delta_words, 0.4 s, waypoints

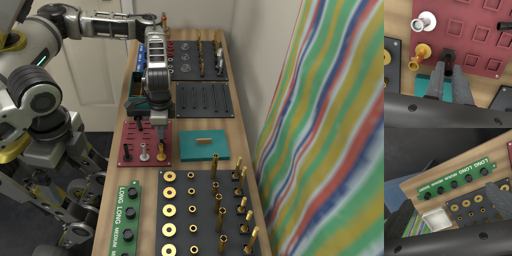R -221 507 352, 0 100 0, 17 0 99, 110. L -70 709 651, 0 100 -1, -4 1 100, 13. Base. Camera 777, 3 72 69, 100 -4 0

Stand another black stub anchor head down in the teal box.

R right 1 L left 7 up 44 away 17 tipaway 1 close 5 B499500500
